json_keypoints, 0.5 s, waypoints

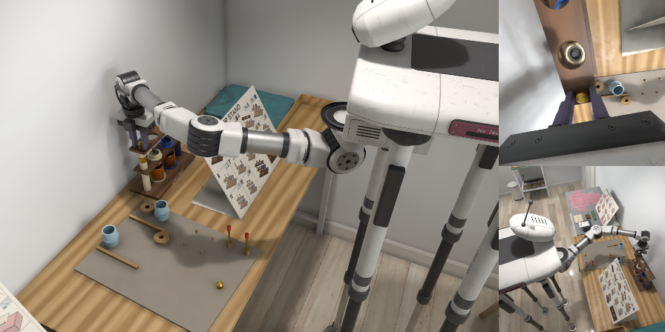R 881 -57 219, -1 0 -100, -99 12 1, 29. Base. Camera 217 1004 1126, 20 -74 -64, -96 -28 1
{"arm": {"points": [881.4, -56.9, 338.9, 904.8, -59.6, 218.8, 856.5, -53.7, 219.1]}, "base": [0.0, 0.0, 0.000]}

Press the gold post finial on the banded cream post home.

{"arm": {"points": [881.7, -56.8, 359.8, 905.0, -59.7, 239.6, 856.7, -53.7, 240.0]}}
